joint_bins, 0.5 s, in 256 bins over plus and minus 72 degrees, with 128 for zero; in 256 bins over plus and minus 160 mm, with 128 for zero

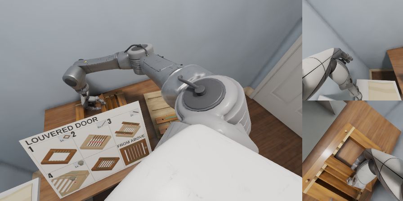R joints 61 45 -69 63 -104 80 154, 620 -282 64, -38 -57 -73, 41 61 -68, 17, tips 15 28 134, 17 73 136, 7 49 68, -11 46 60. L joints 82 79 -38 119 86 -98 58, 582 305 578, 0 0 -100, -100 0 0, 104, tips 9 10 133, 25 -112 135, 6 -113 135, -11 -113 131. Torso joints 876. Base. Head -54 50. Camera 102 -62 690, 38 -52 -77, -81 -59 0

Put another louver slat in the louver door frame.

127 126 127 125 127 126 128 5 128 128 128 128 128 128 128 128 128 128 128 128 128 128 128 128 128 128 128 255 128 128 128 128 128 128 128 128 128 128 128 128 128 128 128 128 128 128
